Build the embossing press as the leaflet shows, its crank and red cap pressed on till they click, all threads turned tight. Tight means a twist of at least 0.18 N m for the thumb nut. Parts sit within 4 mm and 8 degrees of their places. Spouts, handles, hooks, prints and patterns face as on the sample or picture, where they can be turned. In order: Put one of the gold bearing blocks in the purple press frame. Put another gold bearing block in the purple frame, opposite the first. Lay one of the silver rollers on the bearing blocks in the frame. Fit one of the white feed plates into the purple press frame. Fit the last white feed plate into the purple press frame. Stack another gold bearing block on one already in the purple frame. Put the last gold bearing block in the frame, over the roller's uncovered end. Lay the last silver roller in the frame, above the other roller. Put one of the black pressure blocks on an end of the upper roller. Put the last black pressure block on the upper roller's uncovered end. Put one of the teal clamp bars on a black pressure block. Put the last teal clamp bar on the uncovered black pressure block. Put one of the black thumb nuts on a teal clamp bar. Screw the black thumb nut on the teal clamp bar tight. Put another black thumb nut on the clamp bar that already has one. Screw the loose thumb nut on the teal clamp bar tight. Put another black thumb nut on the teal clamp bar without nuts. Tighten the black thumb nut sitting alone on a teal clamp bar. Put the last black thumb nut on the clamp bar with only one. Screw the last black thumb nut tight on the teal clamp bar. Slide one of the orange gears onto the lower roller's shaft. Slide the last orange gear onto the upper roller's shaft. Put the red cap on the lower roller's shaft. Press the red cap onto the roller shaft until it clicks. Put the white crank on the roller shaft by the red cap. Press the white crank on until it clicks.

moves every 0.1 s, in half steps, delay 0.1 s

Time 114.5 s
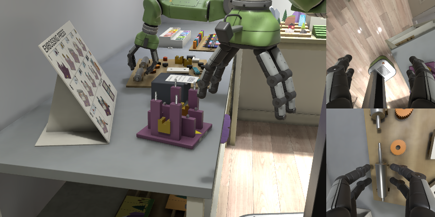C521 R477596612476596510596525492044t518470647i518530646m482530647r482470647e565527581 L534550401500600500425500566126t518574647i518426647m482426647r482574647e588511451

hold
R504500500
hold
hold
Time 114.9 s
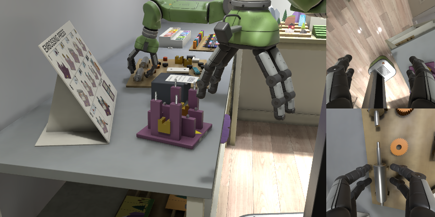C521 R477596612476596510596525492044t518470647i518530646m482529646r482470647e565528581 L535550401500600500425500566126t518574647i518426647m482426647r482574647e588511451

Rt500502500i500499500m500499500r500501500
Rt500506500i500495500m500495500r500505500
hold
Rt500506500i500495500m500495500r500505500
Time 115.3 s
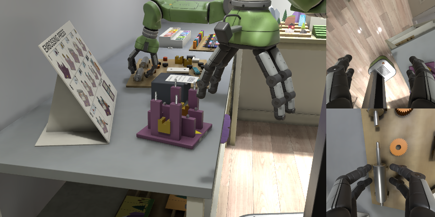C521 R477597612476596510596525492035t518475647i518526646m482525646r482474647e565528581 L534550401500600500425500566126t518574647i518426647m482426647r482574647e588511451

Rt500506500i500496500m500495500r500505500
Rt500503500i500496500m500495500r500505500
Rt500500499i500501500m500495500r500505500
Ri500501500m500499500r500505500
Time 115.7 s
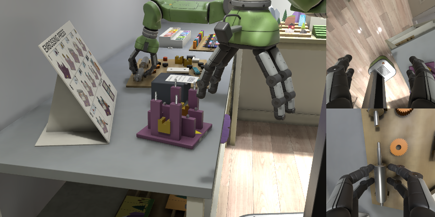C521 R477597612476596510596525492032t518477647i518525647m482521647r482478647e565528581 L534550401500600500425500566126t518574647i518426647m482426647r482574647e588511451

Rt500510497i500489497m500490497r500511497
Rt500521493i500473490m500475489r500526489
Rt500529487i500461480m500462479r500538479
Ri500461479m500461478r500538478
Rt500527487i500462480m500462479r500537479
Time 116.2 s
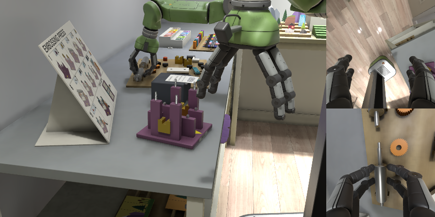C521 R477597612476596510596525492025t518481646i518522646m482520646r482481646e565528581 L534550401500600500425500566126t518574647i518426647m482426647r482574647e588511451

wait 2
R503484499
R502466497
R502436489
R506416478500502500500i500469484m500460477
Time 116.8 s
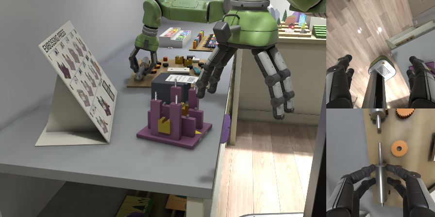C521 R477589611476597510597525492019t518483645i518518645m482521647r482482645e566527580 L534549401500600500425500566126t518574647i518426647m482426647r482574647e588511451

R515414453498506499500
R520424428498506496500
R522436413496506495500
R524442407496508495500
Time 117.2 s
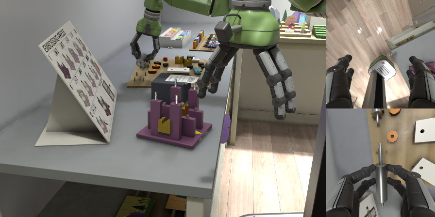C521 R482574595479597510597522487019t518483645i518518645m482521647r482482645e570526575 L534550401500600500425500566126t518574647i518426647m482426647r482574647e588511451

R525446405497508493500
R526448403497508493500
R526452403496508495500
R527458402496508495500
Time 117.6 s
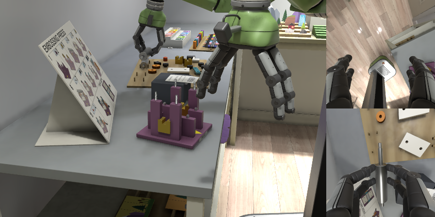C521 R487566577483598510597518481020t518483645i518518645m482521647r482482645e572524569 L534550401500600500425500566126t518574647i518426647m482426647r482574647e588511451

R528464400496508495500m500459476r500535481
R528470400497508493500
R526472399497508493500
R527474397496508495500
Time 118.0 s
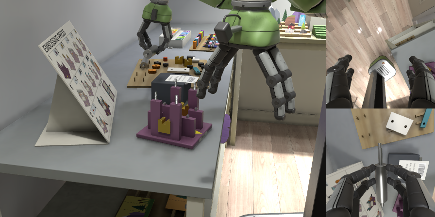C521 R493560555488599510596514475020t518483645i518518645m482521647r482482645e573521563 L534550401500600500425500566126t518574647i518426647m482426647r482574647e588511451

R527476397496510495500
R527480397496510495500
R530488396497508493500
R531494395495508492500
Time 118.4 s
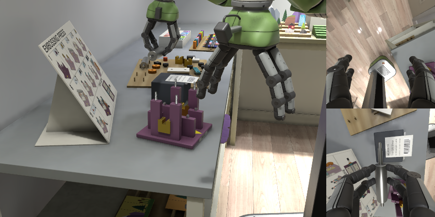C521 R499558532493599510594510469020t518483645i518518645m482521647r482482645e571519555 L534550401500600500425500566126t518574647i518426647m482426647r482574647e588511451

R529498394496508495500
R529500394496508495500
R531502395497510493500
R530504396497510493500
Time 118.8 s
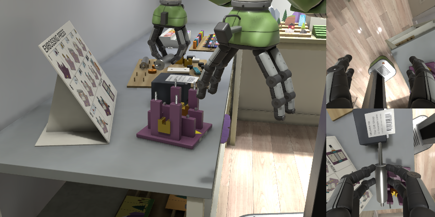C521 R505559508499600509592505462020t518482645i518518645m482521647r482482645e568517545 L534550401500600500425500566126t518574647i518426647m482426647r482574647e588511451

R528506403496508495500
R525508412495508497500
R518506439497506498500
R511504467
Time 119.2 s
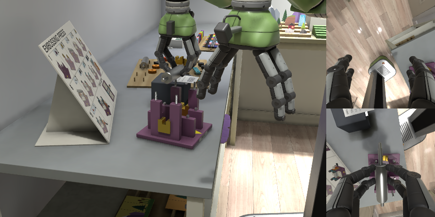C521 R511562489503600509590501457020t518483645i518518645m482521647r482482645e565516535 L534550401500600500425500566126t518574647i518426647m482426647r482574647e588511452

R506500487
hold
R502494504497500501500i500469485m500459475
hold
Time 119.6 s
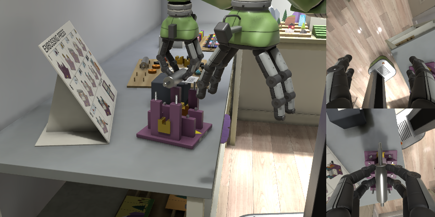C521 R511562488503600508590501456020t518483645i518518645m482521647r482482645e565516534 L534550401500600500425500566126t518574647i518426647m482426647r482574647e588511452

R501494503
R501494503497500501500
R501496503
R501502503500502500500
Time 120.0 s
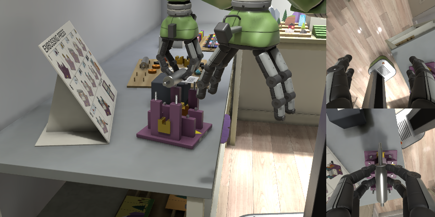C521 R511563488503600507590500456020t518483645i518518645m482521647r482482645e565516535 L534550401500600500425500566126t518574647i518426647m482426647r482574647e588511452

R501514503501502498500
R502528504501500498500
R501540503
R502550501500500500500t500526487i500469486m500459474r500534482
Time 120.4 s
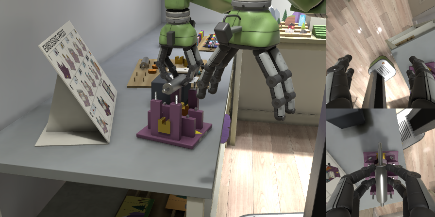C521 R511571488505599509590500456020t518483645i518518645m482521647r482482645e565519534 L534550401500600500425500566126t518574647i518426647m482426647r482574647e588511452

R502552501
R503546502
R503536502
R503526502
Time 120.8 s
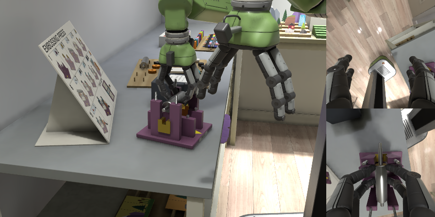C521 R511581488505599509590500456020t518483645i518518645m482521647r482482645e565522535 L534550401500600500425500566126t518574647i518426647m482426647r482574647e588511452

R502520501
R502516501
R501512503
R502508504
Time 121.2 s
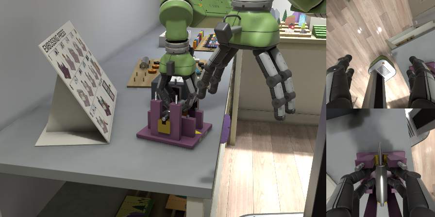C521 R511586488505599509590500456020t518483645i518518645m482521647r482482645e565523535 L534550401500600500425500566126t518574647i518426647m482426647r482574647e588511452

R501502503
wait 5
R502494504
hold
hold
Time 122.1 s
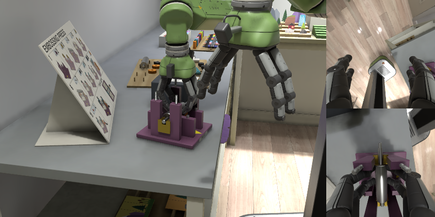C521 R511587488505599509590500456020t518483645i518518645m482521647r482482645e565523535 L534550401500600500425500566126t518574647i518426647m482426647r482574647e588511452

R502498504t500520491i500476491m500466482r500526489
Rt500507497i500491497m500488495r500510497
Rt500499500i500500501m500501500r500499500
Rt500499500i500501500
Rt500498500i500501500m500501500r500499500
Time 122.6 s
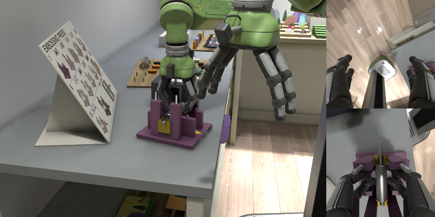C521 R511587488504600509590500456023t518481646i518520646m482523647r482480646e565524535 L535550401500600500425500566126t518574647i518426647m482426647r482574647e588511452

Rt500498500i500502500m500502500r500498500
R502500501t500494500i500506500m500505500r500494500
Rt500493500i500508500m500506499r500493500
Ri500508500m500504499
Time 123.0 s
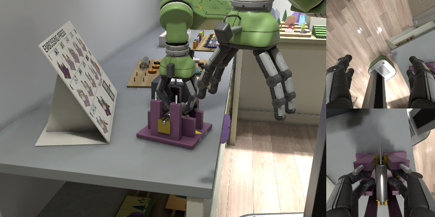C521 R511587488504600509590500456036t518474646i518527646m482528646r482474646e565524535 L534550401500600500425500566126t518574647i518426647m482426647r482574647e588511451

Rt500497501i500503501
hold
hold
R502484504t500493500i500505500m500506500r500493500
R502464504t500488500i500511500m500511501r500487501
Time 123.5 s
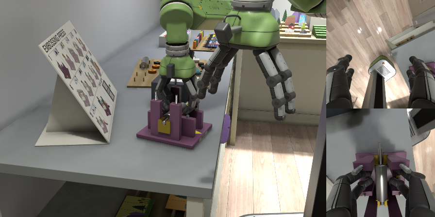C521 R511586488504600509590500456040t518472647i518529647m482529646r482472646e565524535 L534550401500600500425500566126t518574647i518426647m482426647r482574647e588511451

R502438501t500483500i500516500m500516501r500483501
R501418503t500482500i500518500m500518500r500482500
R494414510t500482500i500519500m500519500r500482500
R483422520501502498500t500486500i500516500m500515500r500485500
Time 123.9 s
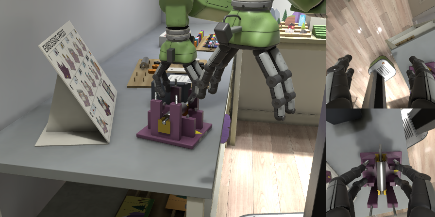C521 R510570489504600508590500456084t518449647i518549647m482549647r482451647e565520535 L534550401500600500425500566126t518574647i518426647m482426647r482574647e588511451

R462444540500504500500
R443468559r500495499
R435486573500504500500
R433492581499504502500
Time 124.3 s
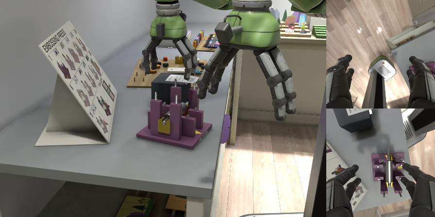C521 R499562500504600508588500453102t518441647i518559647m482558647r482441647e559515539 L534550401500600500425500566126t518574647i518426647m482426647r482574647e588511451

R442498589499504502500
R455504594499506502500
R466510599498506503500
R473514603498506503500
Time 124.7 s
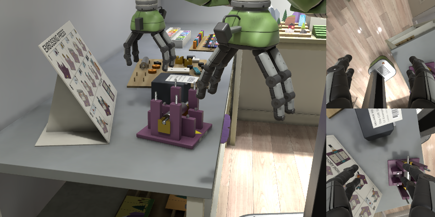C521 R488562517504600506587500450102t518441647i518559647m482558647r482441646e555516547 L534550401500600500425500566126t518574647i518426647m482426647r482574647e588511451

R476516605498506503500
R476518605499506502500
R476520605499506502500
R477522603499504502500e492502540
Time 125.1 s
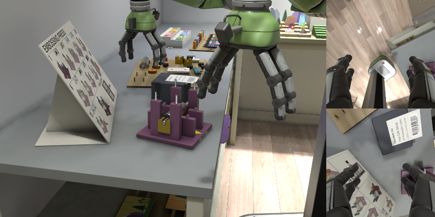C521 R482566540503600504585500447102t518441647i518559647m482558647r482441646e554519557 L535550401500600500425500566126t518574647i518426647m482426647r482574647e588511451

R477526600499504502500e491502539
R480530600498506503500e492504540
R494534595498506503500
R511532586499504502500
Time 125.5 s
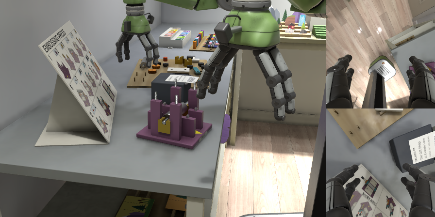C521 R477573561502600502582500443102t518441647i518559647m482558647r482441646e553520566 L534550401500600500425500566126t518574647i518426647m482426647r482574647e588511451

R543530575499504502500
R573528565
R589528558501504503500
R594528554
